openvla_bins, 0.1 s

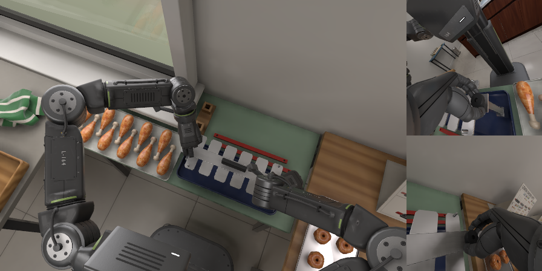R 241 145 915, 3 35 94, 89 -43 14, 26, tips 12 18 104, 20 56 106, 5 58 106, -9 36 47, -18 35 43. L -50 33 963, 2 35 94, -20 -91 35, 27, tips 13 -20 105, 20 -60 106, 6 -59 105, -9 -36 47, -19 -35 43. Base. Camera 1839, -2 -35 -93

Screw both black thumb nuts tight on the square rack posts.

127 128 128 126 114 92 116 128 127 128 128 131 128 128 130 128 128 128 130 128 127 129 128 128 128 127 115 94 113 128 129 128 128 128 128 128 128 128 128 128 129 128 128 129 128 128 128
